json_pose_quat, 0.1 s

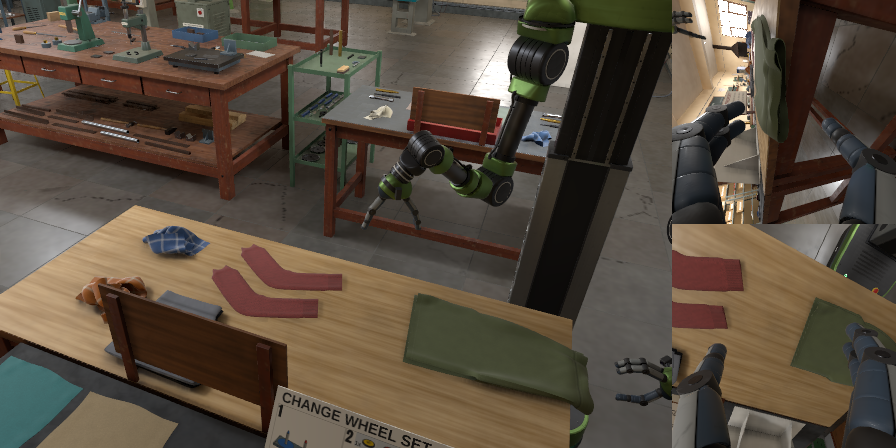R 425 -499 1072, 0 0 -100, -47 88 0, 126, tips 0 -75 146, 12 74 146, -12 74 147. L 501 161 809, 11 -96 -28, -3 27 -96, 85, tips 0 52 145, 12 -50 146, -12 -51 146. Base. Camera 1629 -214 1832, -80 -30 -53, -37 93 3
{"right": {"position": [0.425, -0.499, 1.072], "rotation": [0.001, -0.245, 0.970, -0.001], "gripper": 0.126, "thumb": [0.000, -0.075, 0.146], "index": [0.012, 0.074, 0.146], "middle": [-0.012, 0.074, 0.147]}, "left": {"position": [0.501, 0.161, 0.809], "rotation": [0.034, -0.045, 0.797, -0.601], "gripper": 0.085, "thumb": [0.000, 0.052, 0.145], "index": [0.012, -0.050, 0.146], "middle": [-0.012, -0.051, 0.146]}, "base": [0.000, 0.000, 0.000]}

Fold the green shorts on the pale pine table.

{"right": {"position": [0.426, -0.505, 1.073], "rotation": [0.000, -0.239, 0.971, 0.000], "middle": [-0.012, 0.074, 0.146]}, "left": {"position": [0.501, 0.161, 0.801], "rotation": [0.036, -0.050, 0.780, -0.623], "gripper": 0.086}}
